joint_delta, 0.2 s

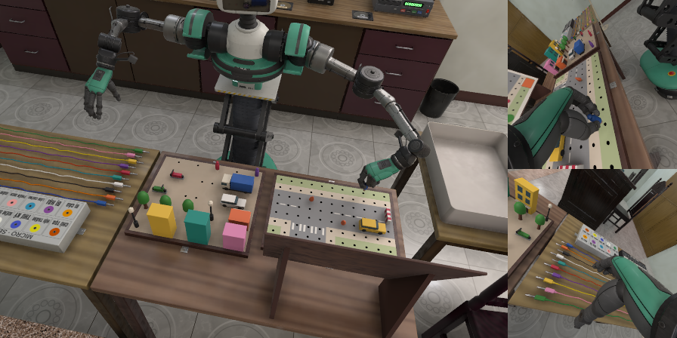R joints 85 98 -65 119 77 -68 35, 460 -422 1024, 1 0 -100, 98 -17 1, 96, tips 15 -12 123, 21 106 124, 4 106 125, -13 107 122, -28 104 102. L joints 79 73 -77 47 128 -90 -103, 454 556 873, 1 -3 -100, -29 96 -3, 6, tips 15 -36 124, 24 -57 125, 5 -59 125, -10 -42 56, -22 -42 51. Torso joints 226. Base. Camera 1331 264 1790, -67 -10 -73, -21 98 5

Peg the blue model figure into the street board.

Rt500500500i500500500r500500500l500500500 L491496499497500508493494t501484494i498508497m500508496r500500500l500500500 B500500500
